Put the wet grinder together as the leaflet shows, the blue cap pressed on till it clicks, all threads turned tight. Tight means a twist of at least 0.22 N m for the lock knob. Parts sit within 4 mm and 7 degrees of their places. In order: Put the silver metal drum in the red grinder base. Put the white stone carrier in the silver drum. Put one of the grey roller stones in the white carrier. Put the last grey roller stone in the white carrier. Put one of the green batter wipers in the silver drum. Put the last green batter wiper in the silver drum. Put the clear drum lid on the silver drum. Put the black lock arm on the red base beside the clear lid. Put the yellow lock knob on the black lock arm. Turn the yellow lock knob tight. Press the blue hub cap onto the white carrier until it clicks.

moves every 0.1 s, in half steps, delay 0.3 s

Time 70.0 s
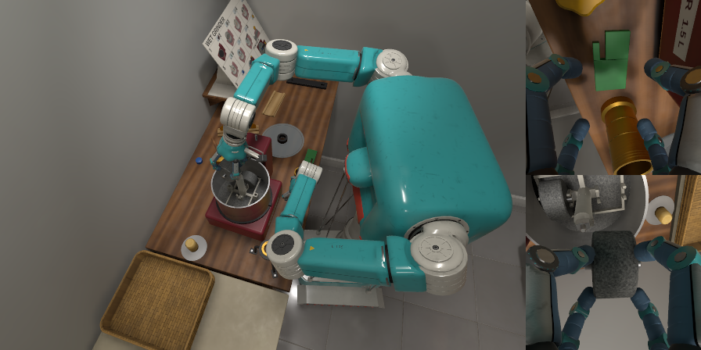C558 R468676368484599495409483462048t500471622i533500623m500532622r469500623e507634435 L521739381487598515406493465073t500543623i543500623m500457623r457500623e511671305

R503562499i453503467m502453467r544503467
R502558501i453503467m502453467r544503467
R504552501i453503467m502453466r544503467
R504534501i453503467m502453466r544503467
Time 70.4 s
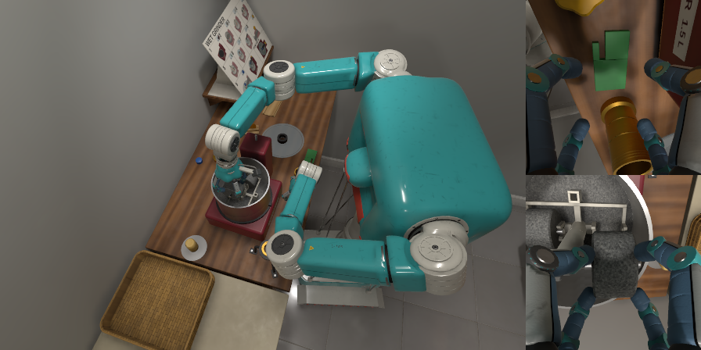C558 R468693365499600494411496454048t500471622i533500623m500532622r469500623e507644430 L521739382487598515406493465073t500543623i543500623m500457623r457500623e511671305

Ri453503467m502453467r544503468
Ri453503467m502453467r544503467
Ri453503467m502453466r544503467
Ri453503467m502453466r544503467
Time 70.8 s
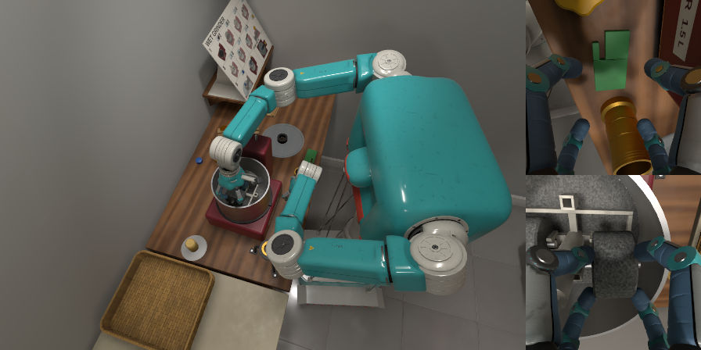C558 R469702365498600494411496454048t500471622i533500623m500532622r469500623e507648430 L521739382488598515406493465073t500543623i543500623m500457623r457500623e511671305

Ri453503467m502453466r544503467
R503498499i453503467m502453467r544503467
R502510501500502500500i453503467m502453467r544503467
R502522501498504499500i453503467m502453467r544503468
R502526501496502501500i453503467m502453467r544503468
R503524503495500503500i453503467m502453466r544503467
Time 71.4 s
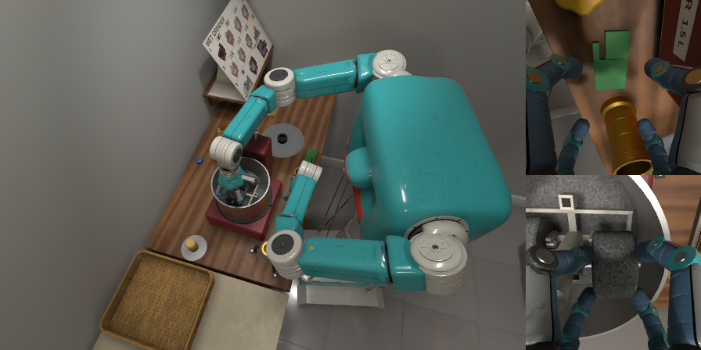C558 R468703365498600494411496455048t500471622i533500623m500532622r469500623e507649430 L521739382487598515406493465073t500543623i543500623m500457623r457500623e511671305

R503522503494500504500i453503467m503453466r544503467
R504524501495500503500t500530484i453503467m503453467r544503468
R504524501497498501500i453503467m503453467r544503468
R504520499i453503467m503453467r544503468
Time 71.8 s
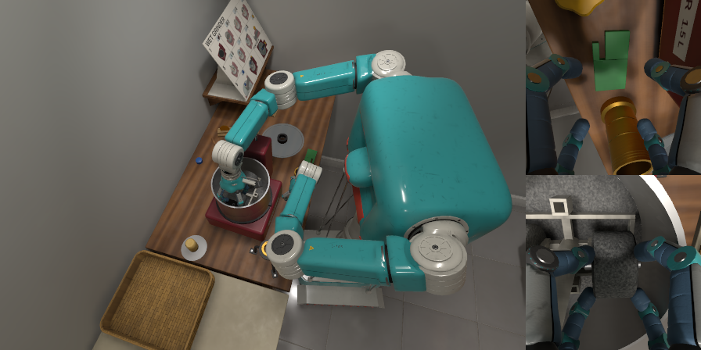C558 R468710365497599490410493456048t500471622i533500623m500532622r469500623e508654432 L521739382488598515406493465073t500543623i543500623m500457623r457500623e511671305

R504510499t500529484i453503467m503453467r544503468
Ri453503467m503453467r544504468
Ri453504467m503454468r544504468
Ri453504467m503454467r544504468
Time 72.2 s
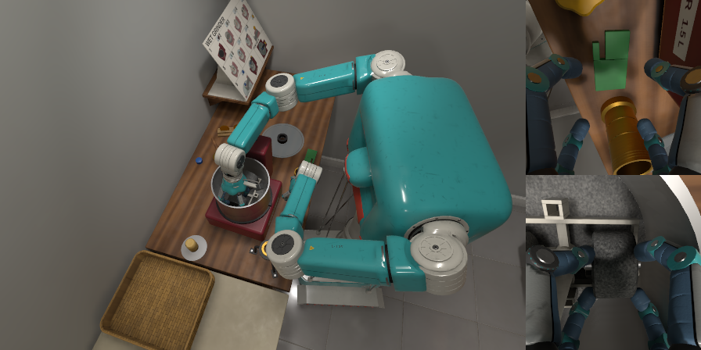C558 R468714365497599489411493455048t500471622i533500623m500532622r469500623e509656432 L521739382488598515406493465073t500543623i543500623m500457623r457500623e511671305

R506498500t500520491i465502482m502465482r533502482 L501506503497500497500
Rt500505499i491501498m501491498r509501498 L495532509485502489500
Rt500499500i501500500m500501500r499500500 L492552512476502484500
R504498499t500498500i502500500m500502500r498500500 L494554511482500486500
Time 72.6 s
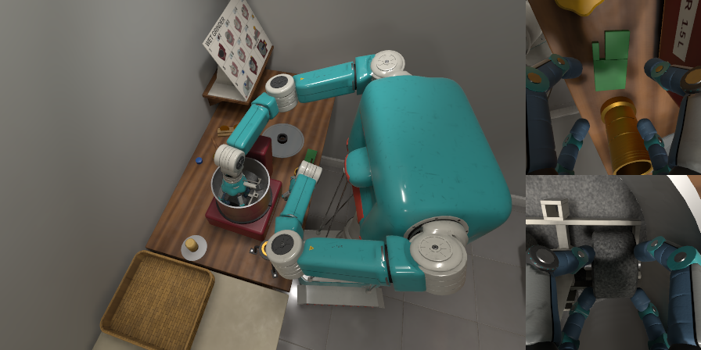C558 R469714365498599489411493455049t500470622i533500623m500532622r469500623e509656432 L521740382488598514406494465073t500543623i543500623m500457623r457500623e511671306

Rt500497500i503500500m500502500r497500500 L498548506488500492500
Rt500497500r497500500 L499542502
R504492499i503500500m500502499 L500534500
R506470502r498500500 L502518501500500500500
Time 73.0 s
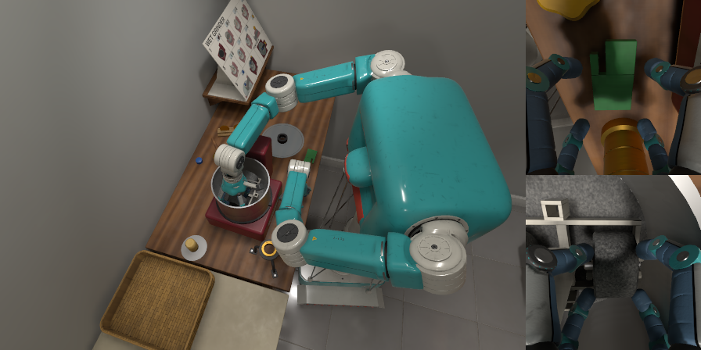C558 R469714366498599489411493455054t500468623i535500623m500535623r466500623e509656432 L520751383499600500406499467073t500543623i543500623m500457623r457500623e515675315

R507444504i503500500m500502499r499500500
R507430504t500499500i501500500m500501500
R500424500496502505500t500498500
R493416483491506516500i499500500 Lm500499501r499500501
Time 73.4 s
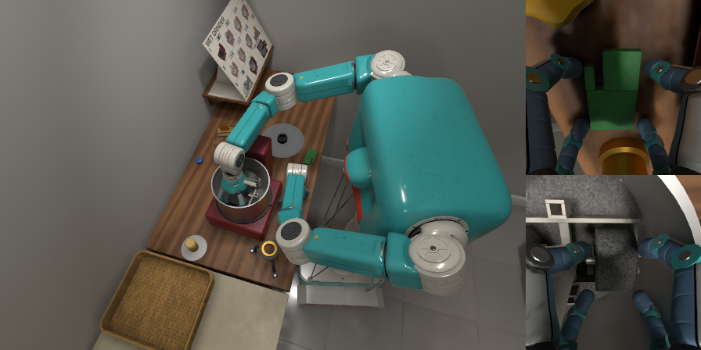C558 R469708366497599489411493455058t500466623i537500623m500537622r464500623e508654434 L519756384499600500406499467073t500543623i543500623m500457623r457500623e517677316

R495406477485510527500r499500500
R514398496486518531500 Lm500498501
R536402524490524524500e504456558
R554410547494528513500e507454561
